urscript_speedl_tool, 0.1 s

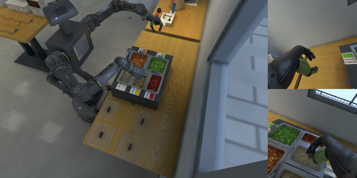R 44 879 690, 14 93 34, 93 -2 -36, 11, tips 15 34 124, 24 60 125, 6 60 124, -10 43 56, -22 42 51. L 184 806 1101, 25 96 -11, -97 24 -9, 30, tips 15 -24 125, 23 -69 126, 6 -69 125, -10 -40 66, -21 -39 60. Base. Camera 1065, -1 84 54, 100 1 0

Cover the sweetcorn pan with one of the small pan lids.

speedl(in_tool([-0.004, -0.016, 0.066, 0.00, 0.00, 0.00]), a=5) # right
rq_move(255) # right
set_thumb([0.000, 0.000, 0.000]) # right
set_index([0.000, 0.000, 0.000]) # right
set_middle([0.000, 0.000, 0.000]) # right
set_ring([0.000, 0.000, 0.000]) # right
set_little([0.000, 0.000, 0.000]) # right
speedl(in_tool([0.000, 0.000, 0.000, 0.00, 0.00, 0.00]), a=5) # left
rq_move(176) # left
set_thumb([0.000, 0.000, 0.000]) # left
set_index([0.000, 0.000, 0.000]) # left
set_middle([0.000, 0.000, 0.000]) # left
set_ring([0.000, 0.000, 0.000]) # left
set_little([0.000, 0.000, 0.000]) # left
set_base([0.000, 0.000, 0.00])
